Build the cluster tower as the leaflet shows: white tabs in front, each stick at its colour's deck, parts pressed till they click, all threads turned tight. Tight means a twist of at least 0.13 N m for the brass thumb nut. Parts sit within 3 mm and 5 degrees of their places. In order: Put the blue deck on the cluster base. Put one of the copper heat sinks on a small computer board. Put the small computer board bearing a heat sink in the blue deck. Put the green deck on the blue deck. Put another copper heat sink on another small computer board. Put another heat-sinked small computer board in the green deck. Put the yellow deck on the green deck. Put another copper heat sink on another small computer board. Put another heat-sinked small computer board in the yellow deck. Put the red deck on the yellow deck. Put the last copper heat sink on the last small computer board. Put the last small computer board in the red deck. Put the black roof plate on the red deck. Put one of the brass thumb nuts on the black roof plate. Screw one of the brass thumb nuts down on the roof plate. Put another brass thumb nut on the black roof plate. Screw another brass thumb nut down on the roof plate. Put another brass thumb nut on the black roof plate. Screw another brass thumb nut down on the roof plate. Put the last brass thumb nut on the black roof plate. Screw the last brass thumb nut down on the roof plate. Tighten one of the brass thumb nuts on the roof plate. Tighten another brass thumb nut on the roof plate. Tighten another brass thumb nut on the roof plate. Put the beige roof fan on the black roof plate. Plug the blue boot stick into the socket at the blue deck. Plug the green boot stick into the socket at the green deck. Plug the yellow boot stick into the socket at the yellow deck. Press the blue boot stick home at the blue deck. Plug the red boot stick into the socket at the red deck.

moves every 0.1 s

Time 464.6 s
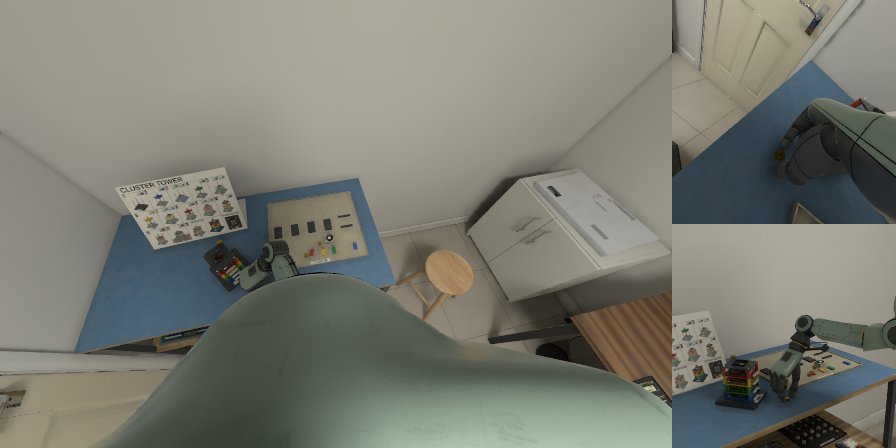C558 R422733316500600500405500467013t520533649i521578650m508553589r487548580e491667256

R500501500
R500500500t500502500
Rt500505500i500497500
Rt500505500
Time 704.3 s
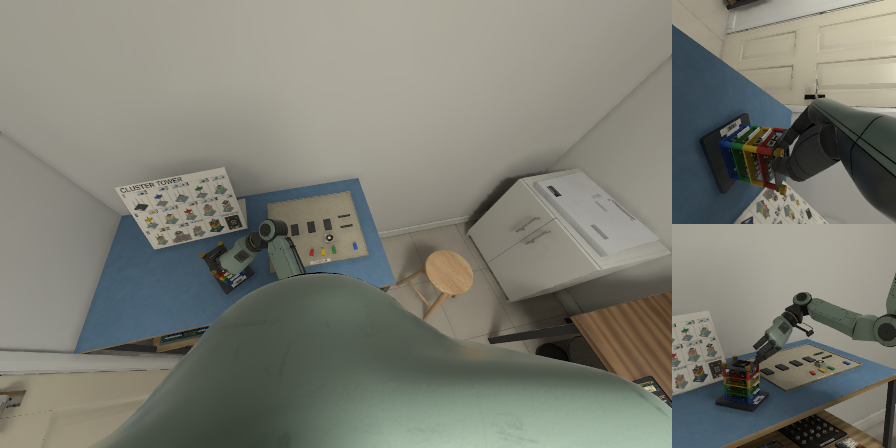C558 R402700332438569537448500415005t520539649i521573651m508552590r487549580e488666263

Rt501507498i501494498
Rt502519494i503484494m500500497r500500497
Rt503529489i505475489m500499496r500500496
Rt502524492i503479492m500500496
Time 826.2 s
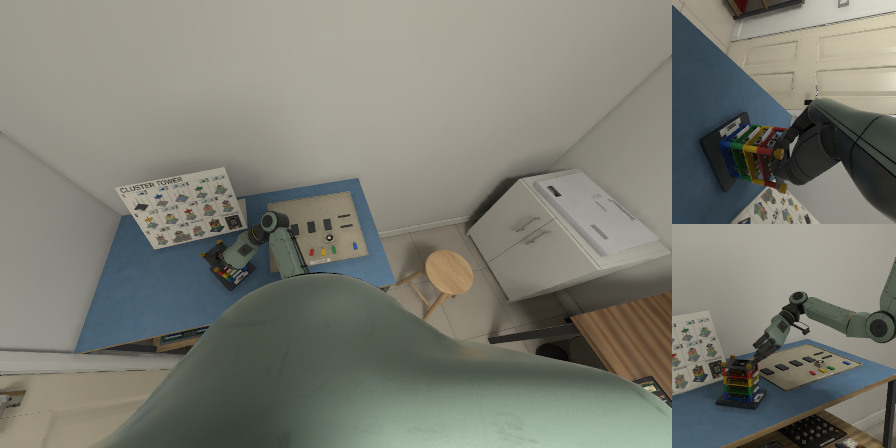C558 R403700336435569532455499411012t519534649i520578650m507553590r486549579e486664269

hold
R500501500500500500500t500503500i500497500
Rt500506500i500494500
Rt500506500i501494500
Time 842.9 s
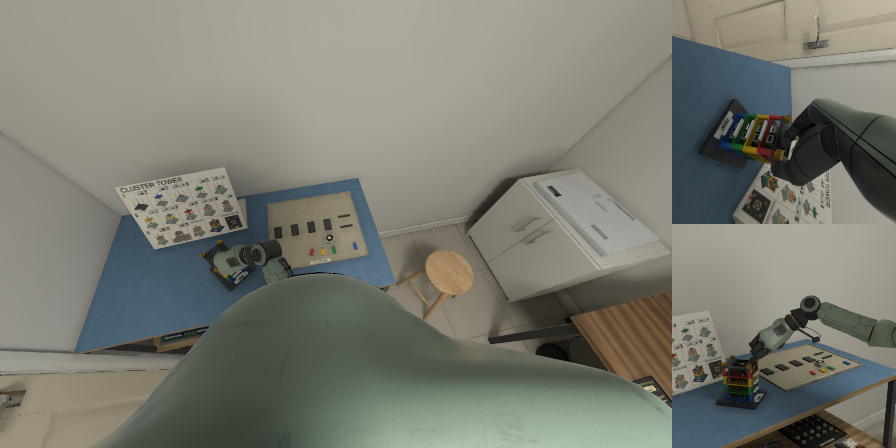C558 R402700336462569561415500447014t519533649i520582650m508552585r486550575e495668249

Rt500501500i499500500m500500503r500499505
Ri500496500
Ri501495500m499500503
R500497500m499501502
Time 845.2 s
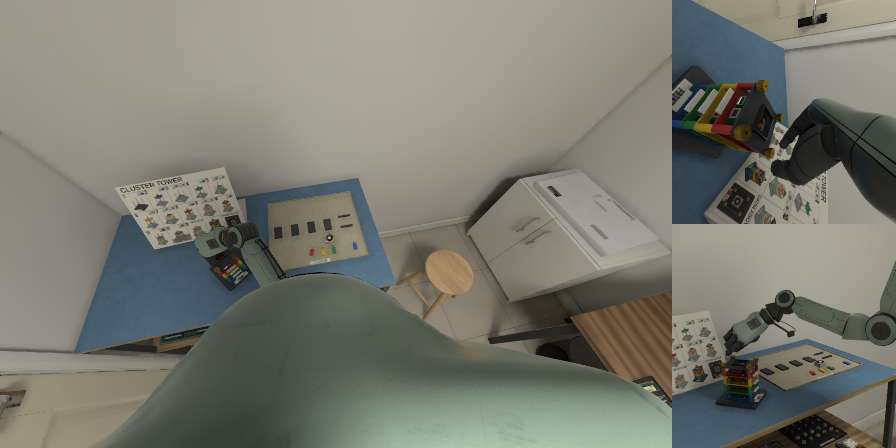C558 R385696351465569563413500451012t520534649i521578650m508552589r486549580e482664265

R500511501
R500510501
R501506501500501500500
R501502500
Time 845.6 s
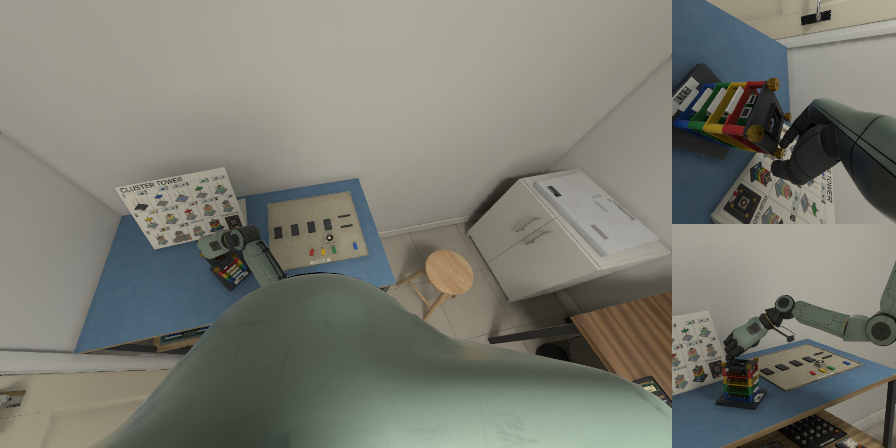C558 R385700351466570563412500452012t520534649i521578650m508552589r486549580e482664265

hold
Rt500502500i500497500
Rt500505500i500494500
Rt500505500i500494500
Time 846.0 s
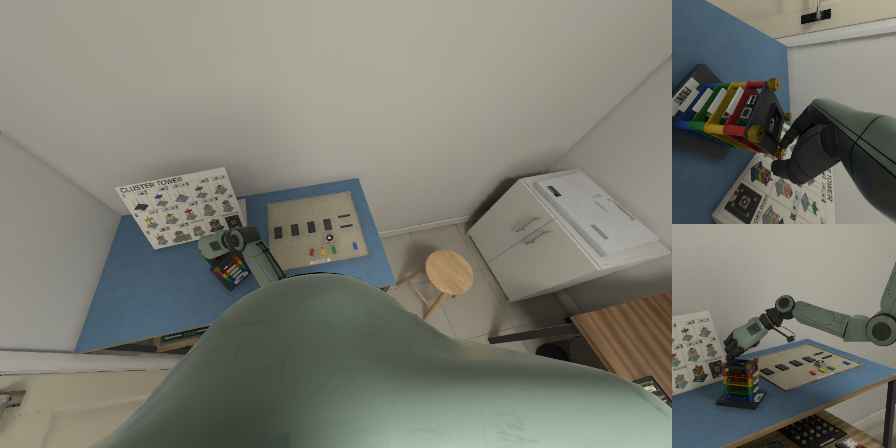C558 R385700351466570563412500452009t520536649i521576651m508552589r486549580e482665265

Rt500505500i501494500
Rt500505500i500499500
Rt500501499i501496499
Rt501511496i502486495m500500498r500500498
Rt502522492i504475491m500500496r500500496
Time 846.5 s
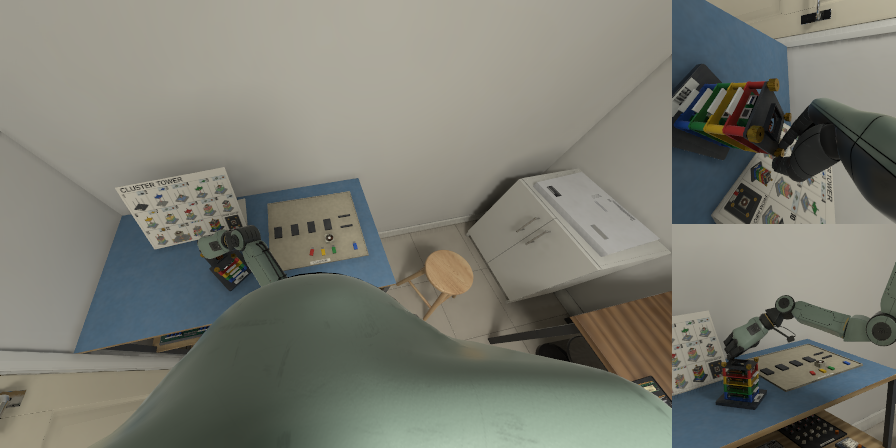C558 R385700351466569563412500452003t520540648i521573651m508553589r486549579e482665265

R500500500500501500500t503529488i506468486
R499500500500506500500m500500496r500500497
R499500499500512500500i506470487m500500496r500500497
R498500499500515500500t503528489m500500496r500500497
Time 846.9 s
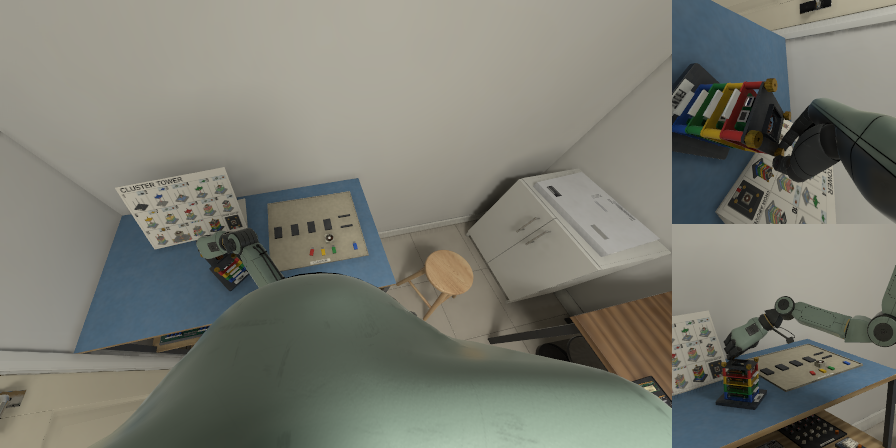C558 R385700351472570566408500461002t520542648i521571650m508553584r486549574e482665263

R498500499500516500500m500500496r500501497
R498500499500516500500m500500496r500501497
R498500500500516500500
R498500500501516500500m500500497r500501497
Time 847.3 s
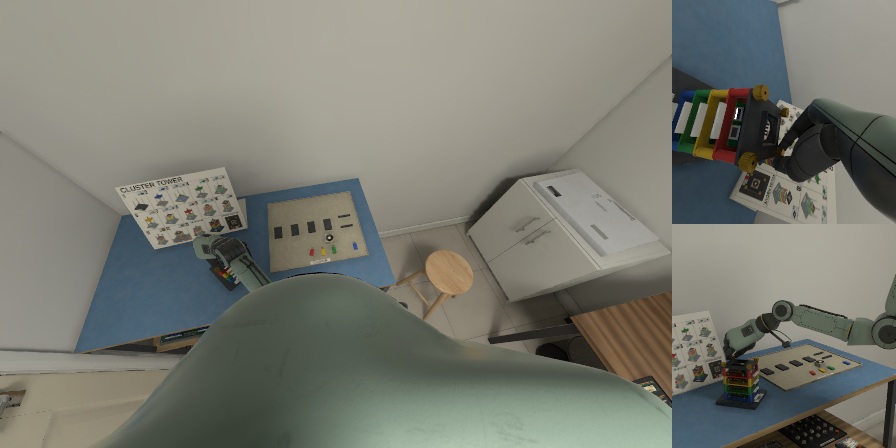C558 R385700351489570570401500484002t520542648i521571650m508553579r486550571e482665260

R497500500501516500500
R497500500500515500500m500501497r500501498
R498499500500513500500
R499500500500508500500
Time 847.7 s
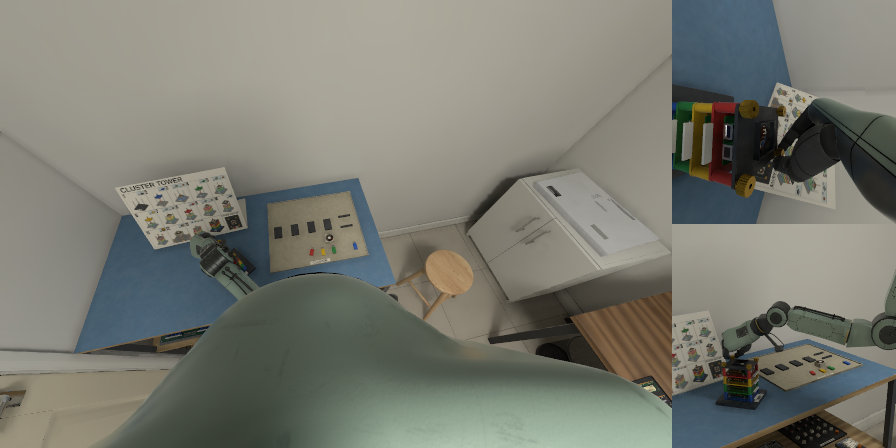C558 R384700351505570571400500507002t520541648i521571650m508554576r486551568e479665259

hold
R500499500
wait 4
R500499501
hold
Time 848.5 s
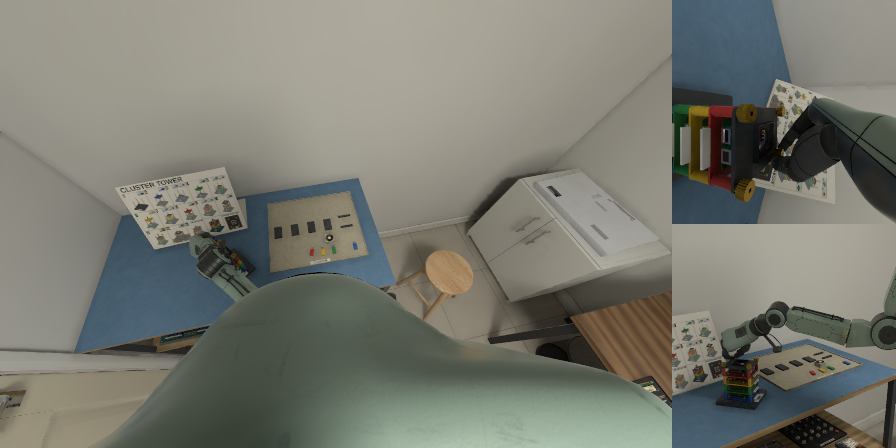C558 R384700351506570571400500509002t520541648i521571650m508554575r486551568e479665259

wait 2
Rt502521493i504479492
Rt500506498i501494498
Rt500499500i500501500
hold
Ri500501500
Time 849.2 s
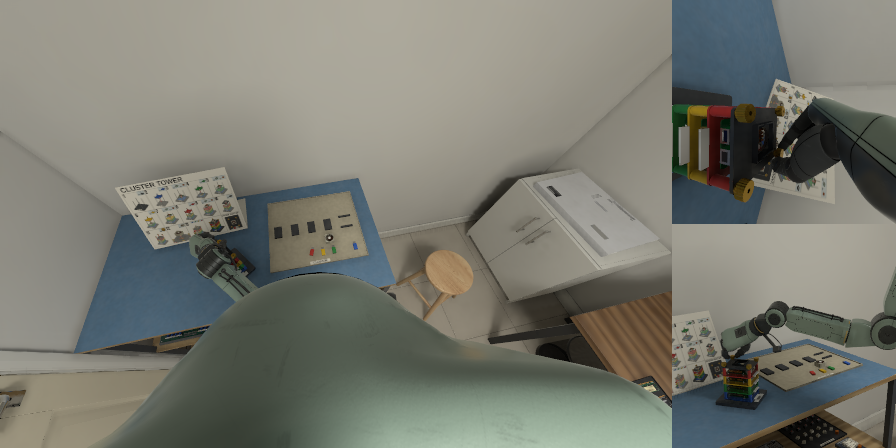C558 R384700351506570571400500509006t520539649i521573650m508554575r486551568e479665259

R500500500t500500499
Rt499497500i499503500
Rt499495500i499505500m500500502r500499504
Rm500498509r500499506
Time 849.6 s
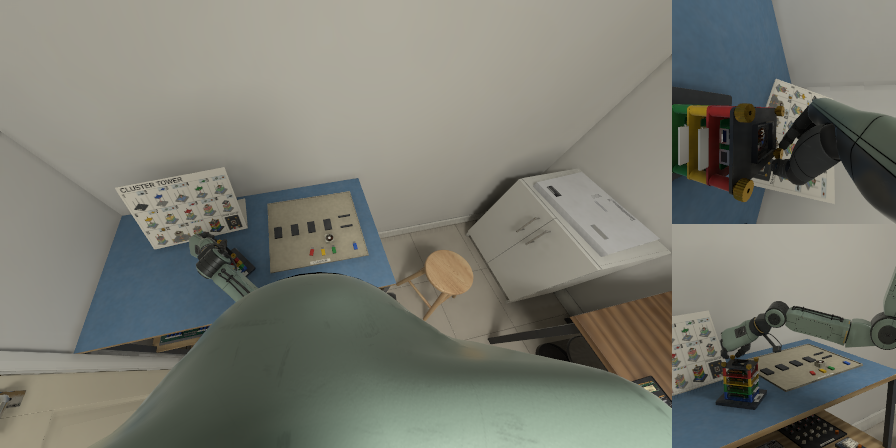C558 R384700351506570571400500509011t520535648i521577650m508554577r486550570e479665259

Rt500498500m500499506r500499506
Rm500499509r500499506
Rm500500506r500499505
Rm500500506r500499504
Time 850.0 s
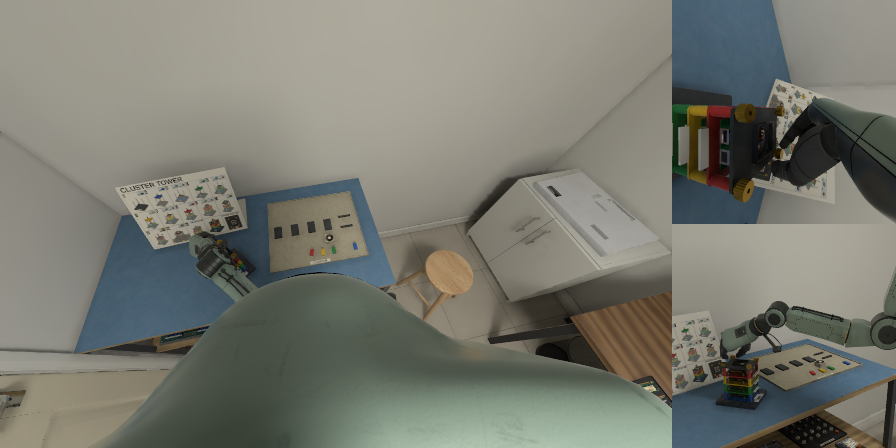C558 R384700351506570571400500509012t520534648i521578651m508552587r487549578e479665259

hold
hold
R501500499501494500500
R502500499501487500500
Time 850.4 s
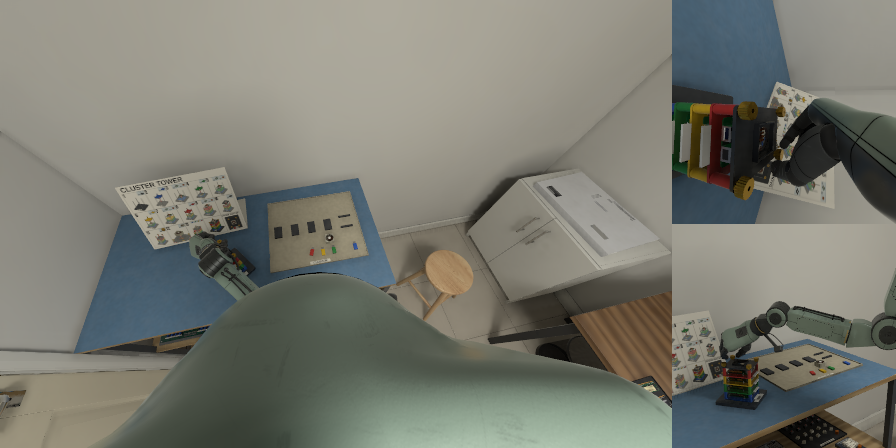C558 R384700351502569572400500502012t520534648i521578651m508552589r487548579e480665259

R503500500500484500500
R503500500500483500500
R503500501500483500500
R502500501500483500500
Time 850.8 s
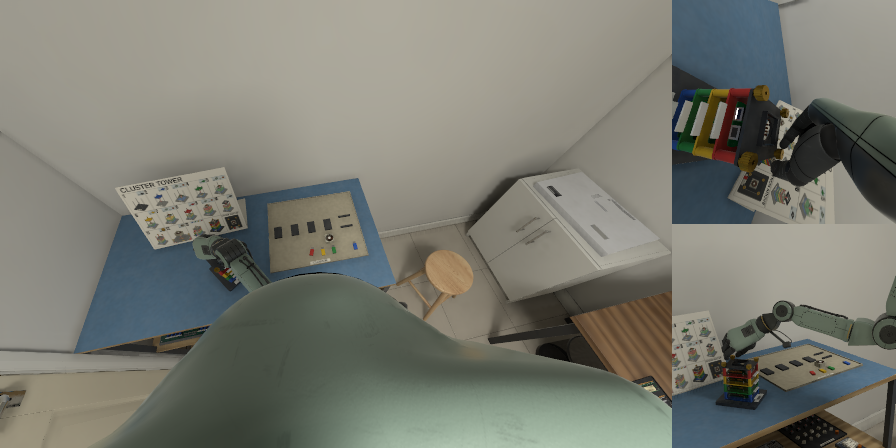C558 R384700351483569570403500477012t520534648i521578651m508552589r487548579e482666260

R502500501500484500500
R502500501500486500500
R501500501499492500500
R501500501499497500500
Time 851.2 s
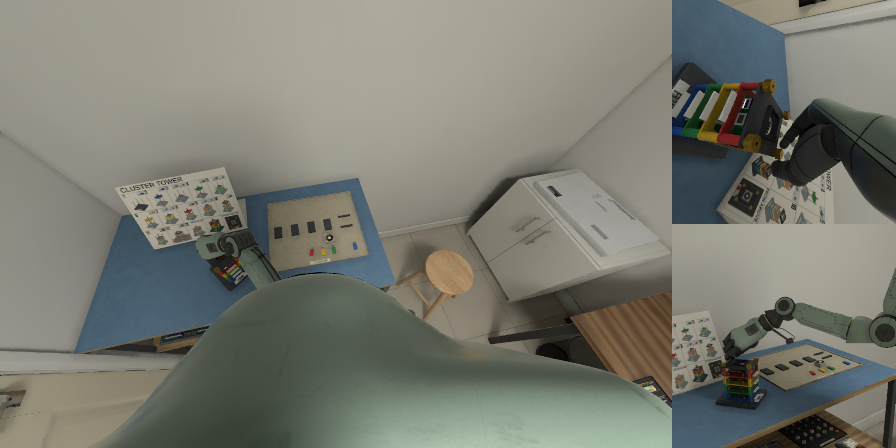C558 R384700351472569567408500461012t520534648i521578651m508552589r487548579e482665262

hold
Rt500501500i500497499
Rt500504500i501493499
Ri501494500
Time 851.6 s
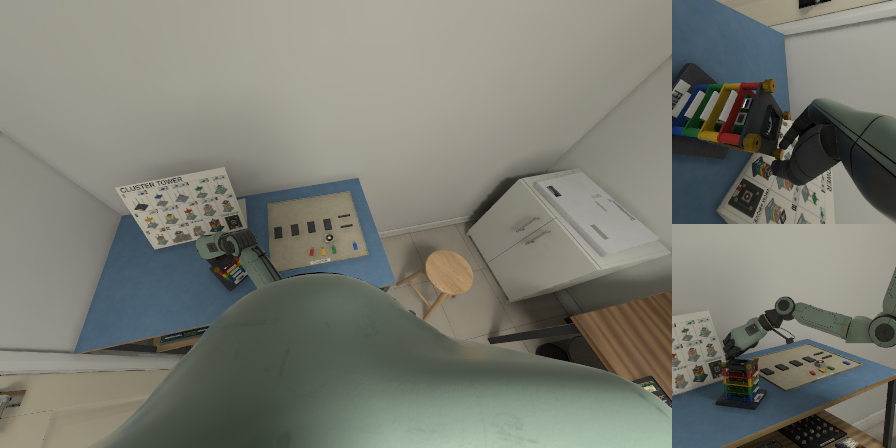C558 R385700351472569566408500461008t520536648i521574650m508552589r487548579e482665263

Rt500504500
Rt500503500i500501500
Rt500504500
Rt500504499i501493498
Rt501515495i502482494m500500497r500500497
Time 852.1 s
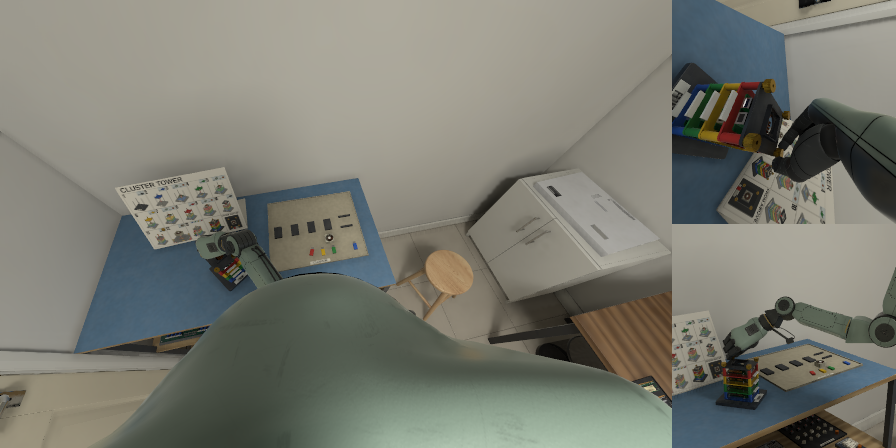C558 R385700351472569566408500461004t520540649i522572650m508552589r487548579e482665263

Rt502525490i504473489m500500496
Rt503528489i505471488r500500496
R500500500500501500500m500500496r500500497
R499500499500507500500m500500496r500500497
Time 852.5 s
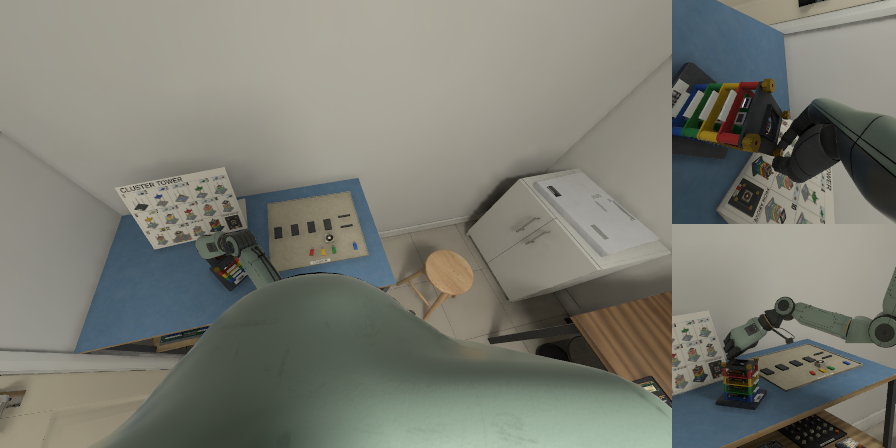C558 R384699351473569567407499463002t520541648i524570650m508553584r487549574e482665263

R498501499500513499500m500500496r500500497
R498501499500516499500m500500496r500501497
R498501499500516500500
R498501499500516500500m500500496r500501497
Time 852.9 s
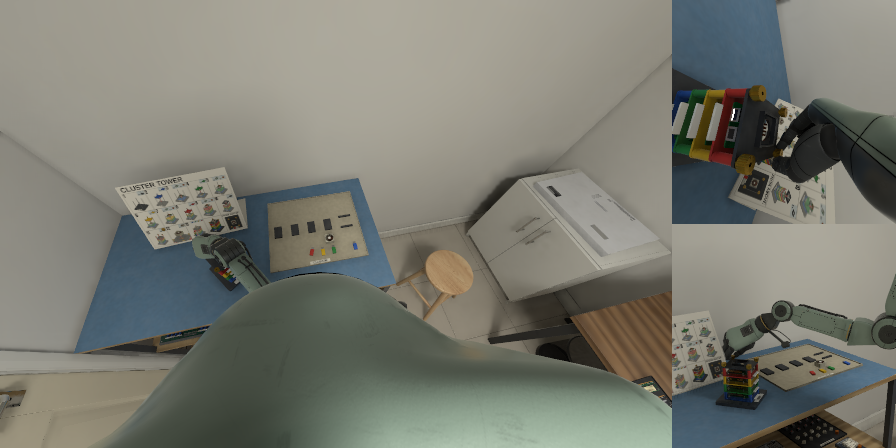C558 R384700351489570571401499485002t520540648i525570650m508553579r487549571e482665260

R498501499501517499500
R498501499501516499500
R498501499500514500500t505528488m500501498r500501498
R499501499500509500500
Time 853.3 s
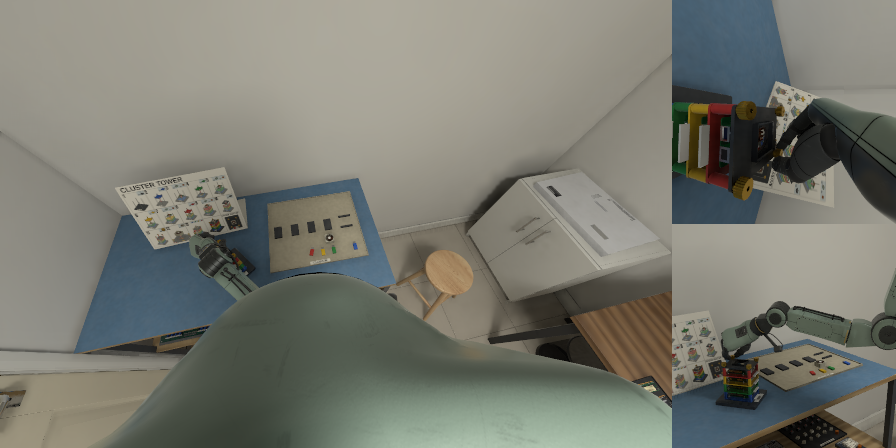C558 R384699351505569572400499507003t520540648i525569650m508553576r486550568e479665259

hold
hold
hold
R500501499
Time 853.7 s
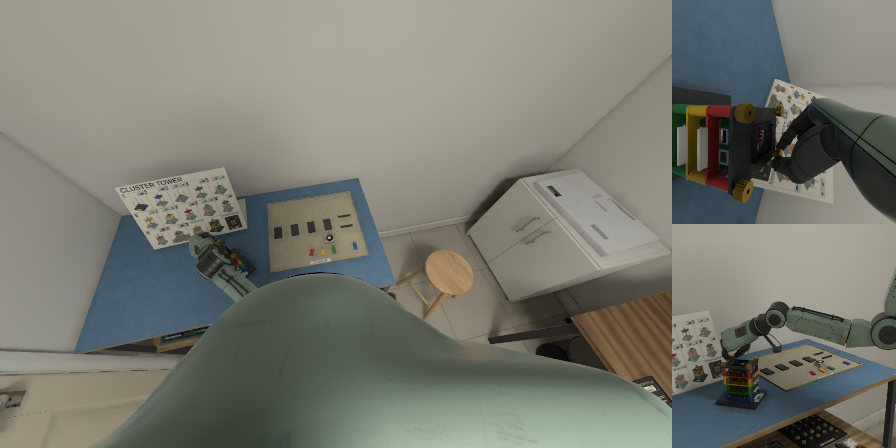C558 R384699351506569572400499509003t521540648i525570650m508554575r486551568e479665259

Rt502515496i500486495
Rt500501500i500499500
Rt500499500i500501500
hold
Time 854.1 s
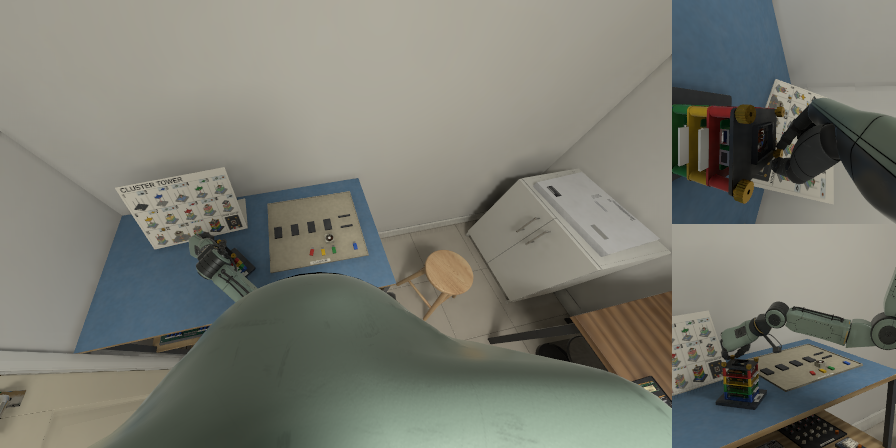C558 R384700351506569572400500509006t520538648i524572650m508554575r486551568e479665259

Rt501500499i501500499
Rt501500500i501501500
Rt500497500i500503500
Rt501496500i500504500
Rt500498500i499503500m500500501r500500501
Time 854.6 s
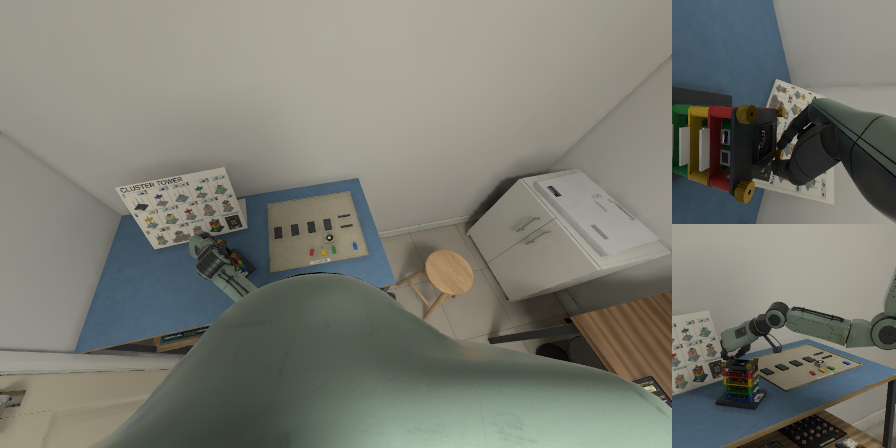C558 R384700351506569572400500509010t520535648i525575650m508554575r486551568e479665259

Ri498502500m500499506r500498506
Rt499500500i497501500m500498509r500499506
Ri497501500m500498509r500499507
Ri498501500m500500507r500499506
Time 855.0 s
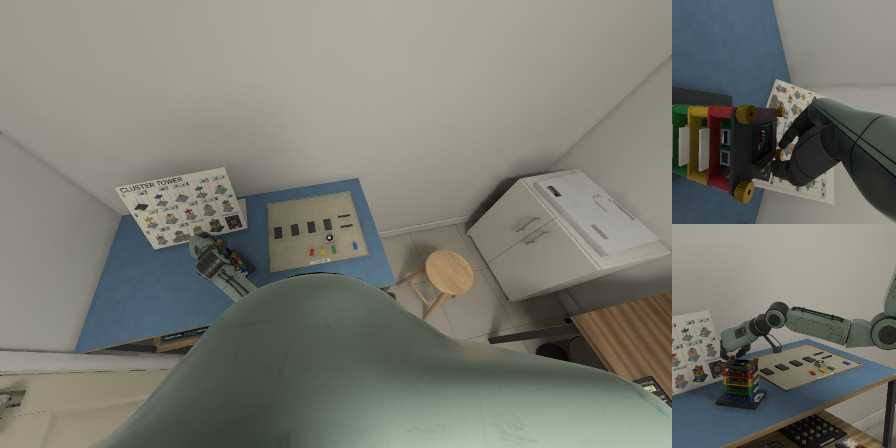C558 R384700351506569572400500509011t520534648i522577650m508551584r487549574e479665259

Rm500500503r500499505
Ri499501500m500501502
R501500500500497500500m500501502
R502500500500490500500r500500501
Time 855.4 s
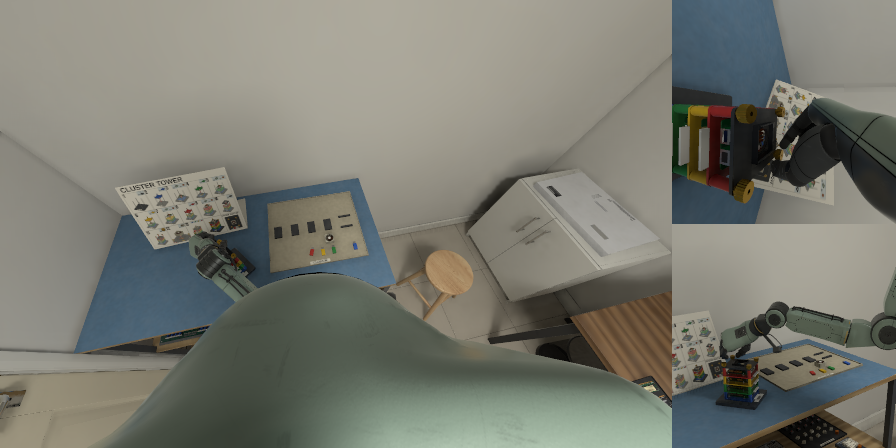C558 R384700351505569572400500507012t520534648i521578650m508552588r487548579e479665259

R503500500500486500500
R503500500499485500500
R503500501499484500500
R503500502500484500500
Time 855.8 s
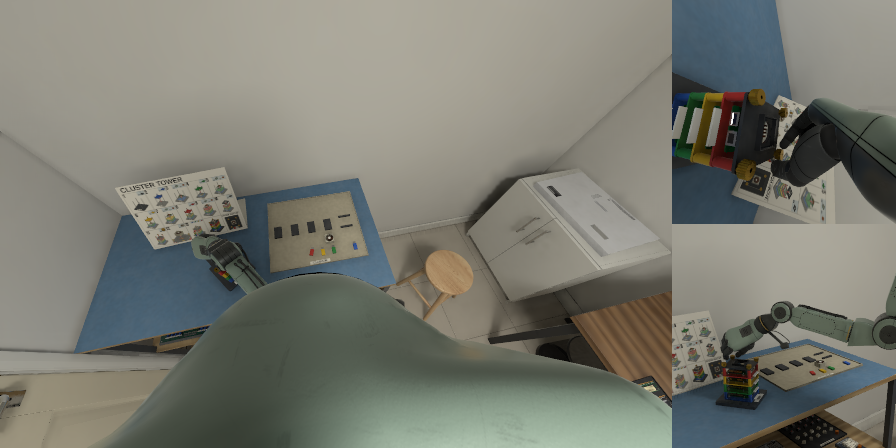C558 R384700351489570571401500484012t520534648i520578650m508553589r487548580e482665260

R502500501500484500500
R502500501500484500500
R503500502500484500500
R503500502499485500500
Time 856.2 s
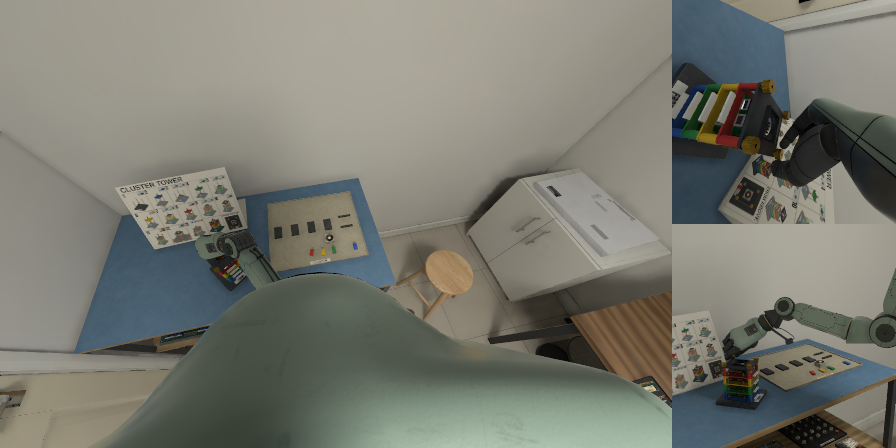C558 R385700351471569566408500460012t520534648i520578650m508553589r487548580e482665263

R501500501499489500500
R500500501500495500500
hold
hold
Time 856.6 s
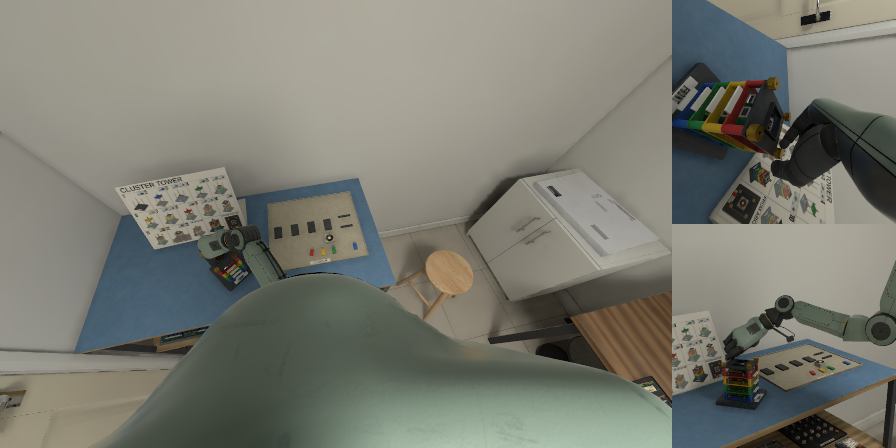C558 R385700351465569563413500451012t520534648i520578650m508553589r487548580e482664265

Rt499502500i500497500
Rt499503500i500496500
R500500500i501495500
Rt500503500i500495500
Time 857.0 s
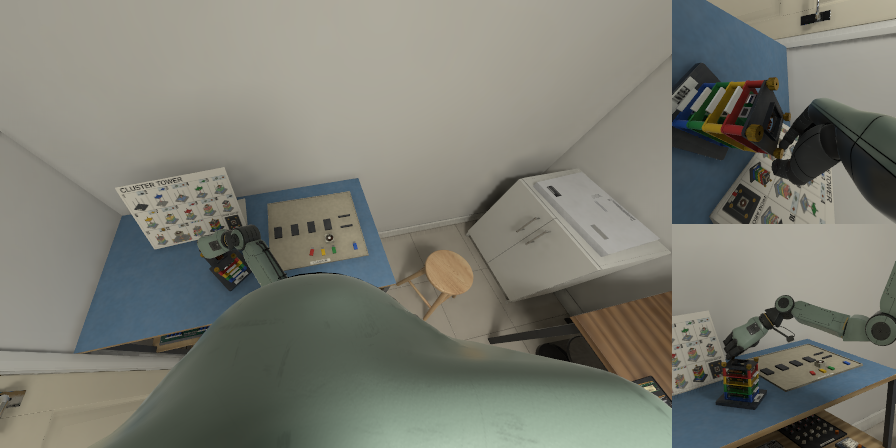C558 R385700351465569563413500451008t519536648i521575650m508553589r487548580e482664265

Ri500495500
Rt500503501i500499500
Rt501503499i501495498
Rt502514495i503484494m500500497r500500497
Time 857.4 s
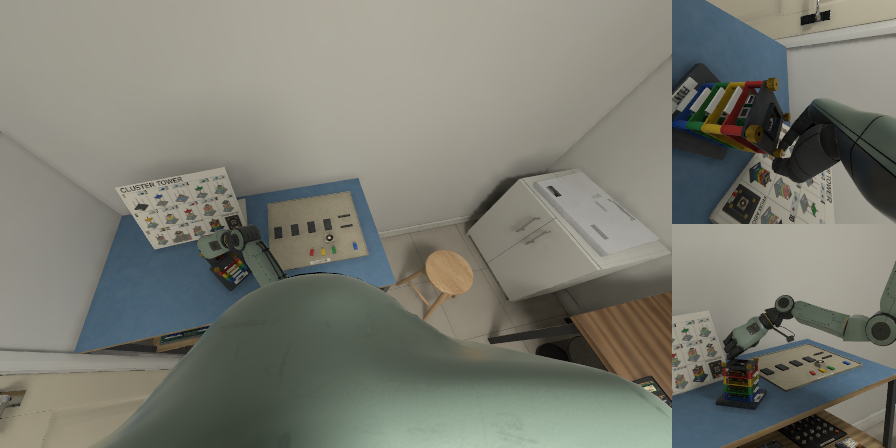C558 R385700351465569563413500451005t519538649i521572650m508553589r487548580e482664265

Rt503524491i505474490m500500496r500500496
Rt503527490i505471488
R500500499500503500500m500500496r500500497
R500501499500509499500m500500496r500500497
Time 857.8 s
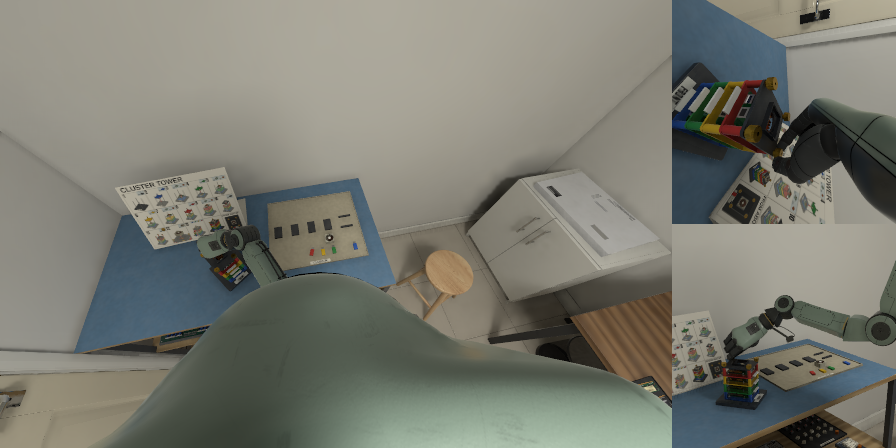C558 R384699351466569564412499453003t520540648i524570650m508553585r487548575e482664265

R499501499500514499500t503527489m500500496r500500497
R498500499500516500500t504527489m500500496r500501497
R498500499500516500500m500500496r500501497
R498500499500516500500
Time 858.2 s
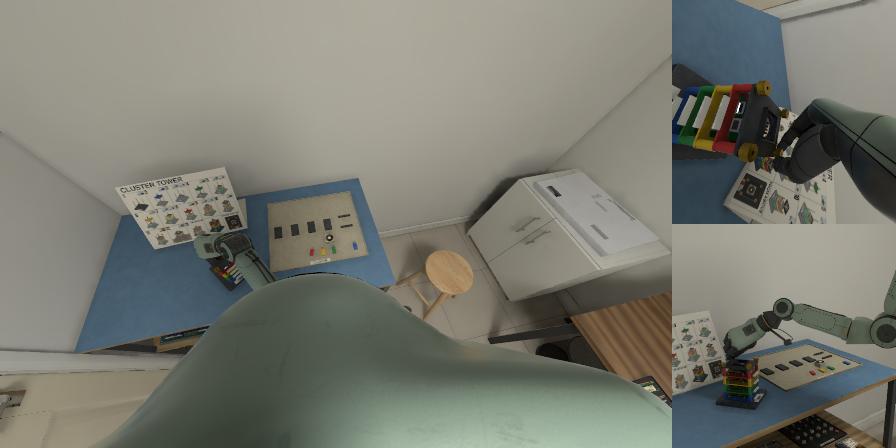C558 R384700351479570568404500471002t519540648i523570650m508553580r487549572e482665261

R498500499501516500500m500501497r500501497
R498500499501516500500
R498500499500516500500
R497500499500515499500r500502499
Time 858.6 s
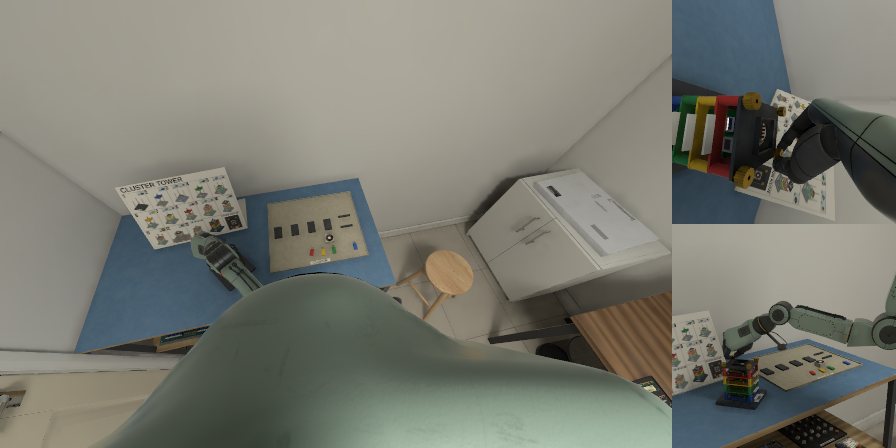C558 R384700351498570572400499498003t519540648i523570650m508554576r487550568e481665259

R498500499500511499500
hold
hold
hold
Rt502514496i501486495
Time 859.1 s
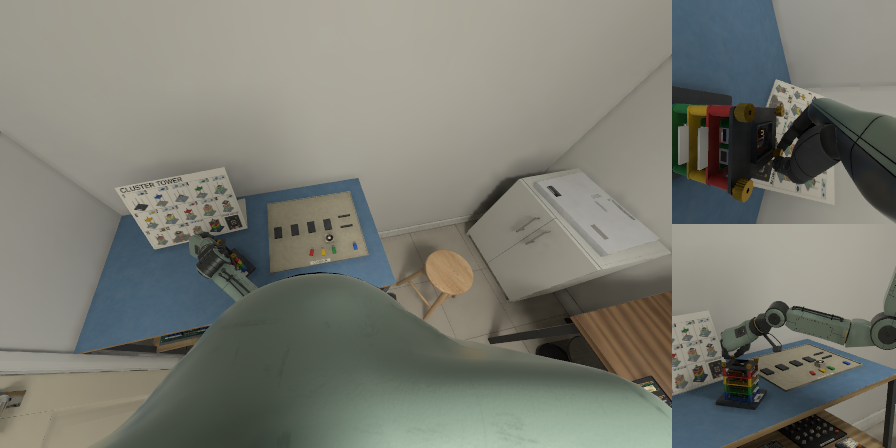C558 R384700351506570571400500508003t519540648i523570650m508554576r487552568e479665259

Rt500499500i500499500
Ri500501500
hold
Rt501500500i500500499
Ri500501500
Rt500496500i500504500
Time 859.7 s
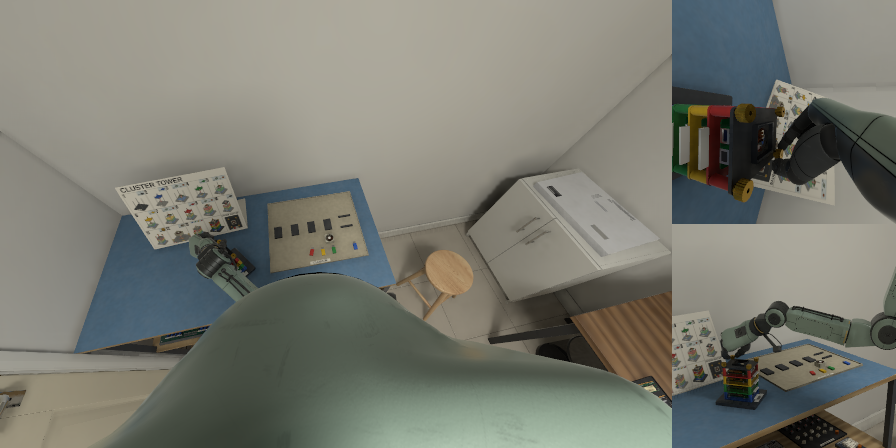C558 R384700351506570571400500508007t519537648i523573650m508554576r486552568e479665259

hold
Ri500503500m500500501r500499501
Rt501500500i499502500m500499506r500498505
Rt500501500m500498509r500499506
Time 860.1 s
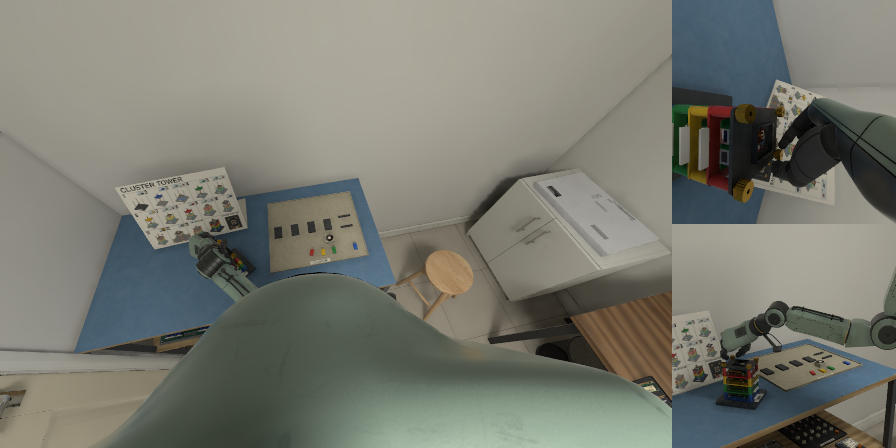C558 R384700351506570571400500508012t519534648i523576650m508554577r487551568e479665259

Ri498501500m500499509r500499507
Rm500500506r500499506
Rr500498505
Rm499500503r500499503
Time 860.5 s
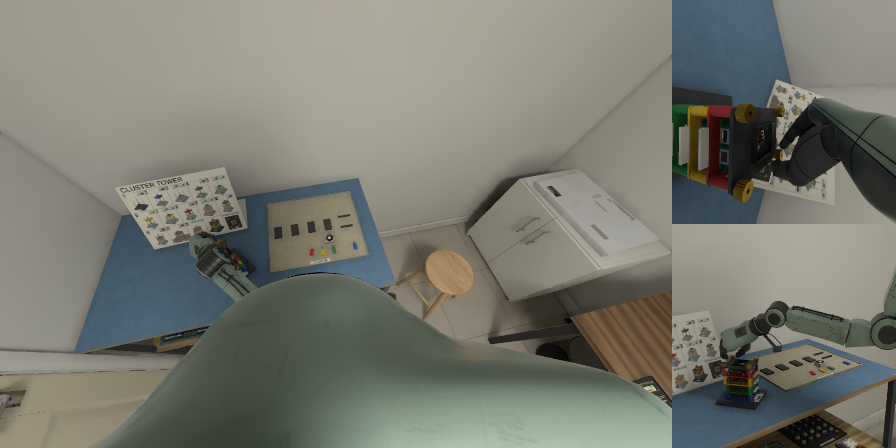C558 R384700351506570571400500508011t519535648i521577650m508552587r487549578e479665259

R500500500500497500500
R502500500501491500500r500500501
R503501500501486500500
R503501500500484500500
